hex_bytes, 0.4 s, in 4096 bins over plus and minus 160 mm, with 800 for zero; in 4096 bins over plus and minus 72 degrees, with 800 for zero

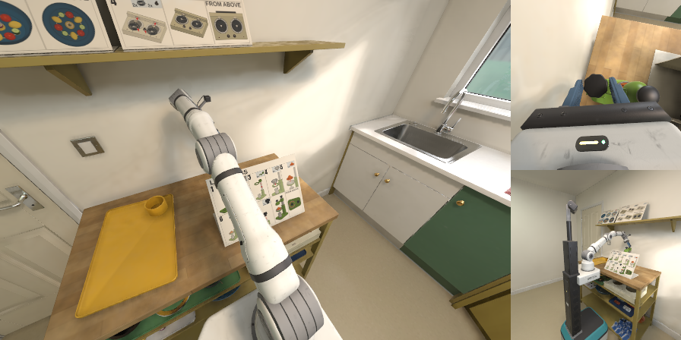R -209 411 810, 39 82 41, 72 1 -70, 49. Base. Camera 726, 0 63 78, 100 0 0

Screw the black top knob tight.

7E880380485C7FD77685E800800800
